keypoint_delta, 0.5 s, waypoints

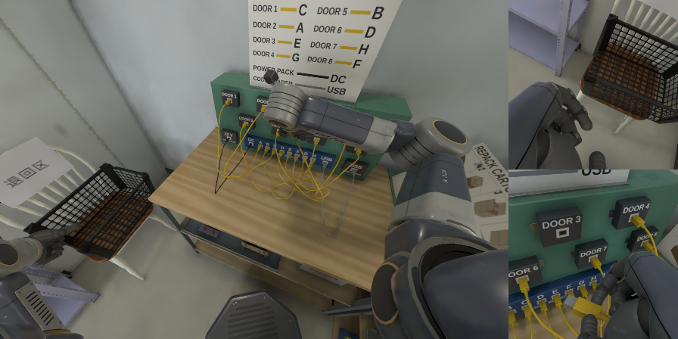R 115 335 466, -20 87 45, 91 -1 42, 4, tips 19 33 107, 18 59 108, 6 45 63, -10 42 56, -22 42 51. L -523 476 198, 10 66 74, 88 -41 24, 14, tips 17 -27 107, 17 -68 108, 7 -43 74, -10 -40 66, -22 -39 59. Base. Head -9 48. Camera 649, 0 74 67, 100 0 0

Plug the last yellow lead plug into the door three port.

R513512563576500522570501494t502522486i505479486m500500500r500499501l500500500 L500500500505498502497502500t500500500i500500500m500500500r500500499l501500499 B500500501 E499500
